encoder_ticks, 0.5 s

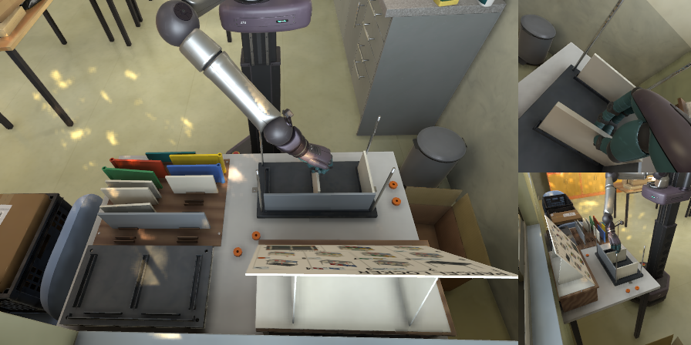R joints 27 94 51 85 -37 24 -76, 495 193 125, 0 4 -100, -1 100 4, 3, tips 15 38 124, 24 56 126, 7 56 125, -10 42 56, -22 42 51. Torso joints 927. Base. Camera 1058 71 917, -57 -6 -82, -3 100 -6
2360,3118,2623,3010,1622,2326,1182,3,15,38,124,24,56,126,7,56,125,-10,42,56,-22,42,51,927,0,0,2048

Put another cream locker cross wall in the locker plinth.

2358,3133,2620,3000,1619,2323,1175,0,15,39,124,24,55,126,7,55,125,-11,42,56,-21,42,51,927,0,0,2048
